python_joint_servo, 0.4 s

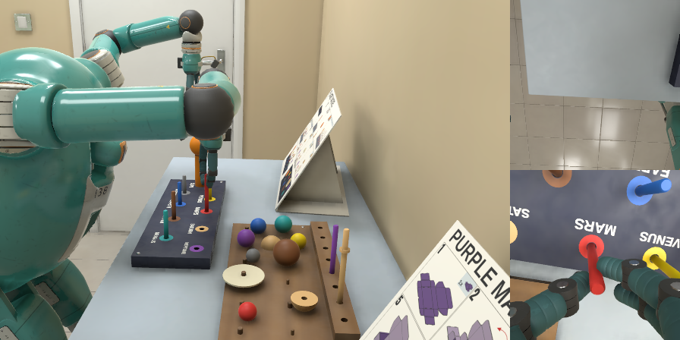R joints 112 29 -74 104 95 -86 -6, 372 76 100, -5 5 -100, -25 97 6, 8, tips 0 -10 145, 12 9 147, -12 22 147. L joints 133 132 -93 126 -71 104 -67, 283 460 216, 0 0 -100, 0 -100 0, 126, tips 0 75 145, 12 -74 147, -12 -74 147. Torso joints 418. Base. Camera 482 -1042 508, 0 95 -32, 100 1 3
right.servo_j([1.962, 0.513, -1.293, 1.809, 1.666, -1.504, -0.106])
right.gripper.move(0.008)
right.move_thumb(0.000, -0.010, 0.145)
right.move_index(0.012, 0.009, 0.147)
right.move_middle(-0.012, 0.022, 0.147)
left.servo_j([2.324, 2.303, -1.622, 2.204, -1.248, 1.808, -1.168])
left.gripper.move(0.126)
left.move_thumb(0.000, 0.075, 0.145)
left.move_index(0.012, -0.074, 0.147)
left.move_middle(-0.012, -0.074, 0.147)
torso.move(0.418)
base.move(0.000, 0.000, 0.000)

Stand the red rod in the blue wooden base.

right.servo_j([1.952, 0.510, -1.302, 1.810, 1.653, -1.497, -0.105])
right.gripper.move(0.000)
right.move_thumb(0.000, -0.003, 0.142)
right.move_index(0.012, 0.001, 0.143)
right.move_middle(-0.012, 0.023, 0.147)
